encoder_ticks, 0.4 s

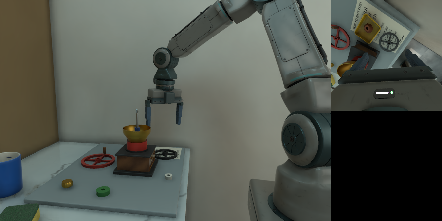R joints 68 24 45 108 -21 55 -145, 455 -255 139, 3 -3 -100, -76 -65 0, 108. Torso joints 488. Camera 257 504 316, 24 -96 -17, -97 -25 1
2824,2318,2555,3272,1808,2668,397,108,488

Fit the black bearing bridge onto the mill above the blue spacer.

2779,2421,2490,3303,1726,2577,433,108,488
